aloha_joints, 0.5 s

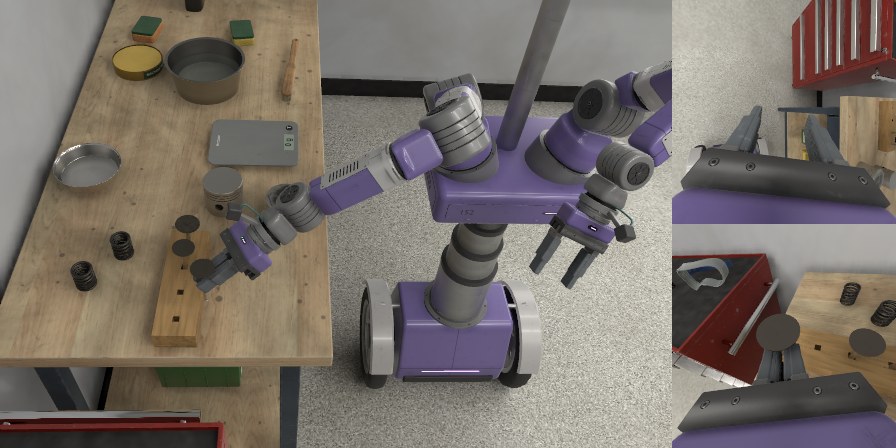R joints -3 57 -78 102 157 23 67, 418 -676 128, 38 -78 -50, -90 -44 0, 8. L joints 8 26 41 124 113 -24 77, 433 -44 182, 41 -41 -82, -18 -91 37, 60. Torso joints 270. Camera 1114 -528 1064, -67 8 -74, 4 100 7
[0.141, 0.462, 0.723, 2.159, 1.965, -0.423, 1.339, 0.64, -0.054, 0.996, -1.365, 1.776, 2.746, 0.406, 1.170, 0.09, 0.270]

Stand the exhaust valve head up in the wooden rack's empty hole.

[0.141, 0.461, 0.722, 2.161, 1.962, -0.420, 1.343, 0.64, 0.069, 1.049, -1.338, 1.602, 2.618, 0.370, 1.337, 0.00, 0.270]
